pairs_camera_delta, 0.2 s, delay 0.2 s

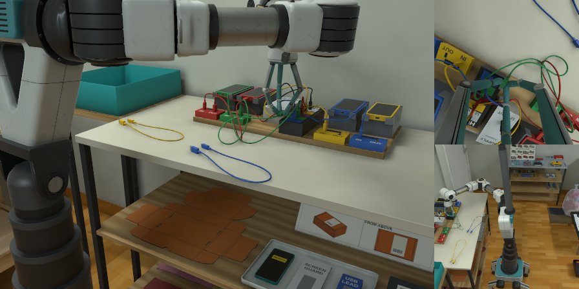R 185 -98 1131, 1 93 36, -84 -19 52, 6, tips 0 -17 199, 3 3 198, -7 3 197. Base. Camera 403, 0 -93 -36

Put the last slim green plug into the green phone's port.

position x=+0 y=+1 z=+1 rotation rx=+0.3 ry=-0.2 rz=-0.1 grip=-6 thumb thumb_x=+0 thumb_y=+18 thumb_z=-7 index index_x=-5 index_y=-15 index_z=-5 middle middle_x=+4 middle_y=-10 middle_z=-3 | base forward=+0 left=+0 turn_left=+0.0
